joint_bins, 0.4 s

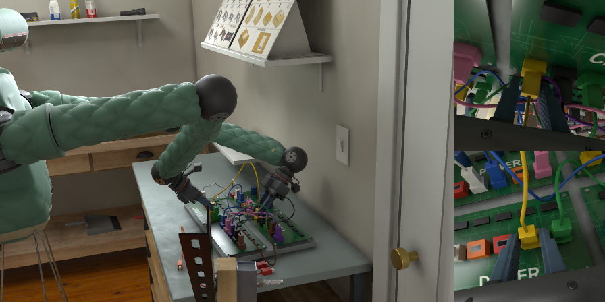R joints 101 12 -129 119 35 -74 -54, 689 68 66, 71 2 -70, 2 -100 0, 26. L joints 81 9 -99 57 -62 103 50, 825 -53 68, -65 0 -76, 1 -100 -1, 26. Torso joints 774. Base. Camera 262 -1561 745, 28 92 -28, 95 -31 -5

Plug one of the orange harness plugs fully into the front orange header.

132 129 132 138 133 121 130 60 131 129 129 129 128 129 129 60 128 128 128 128
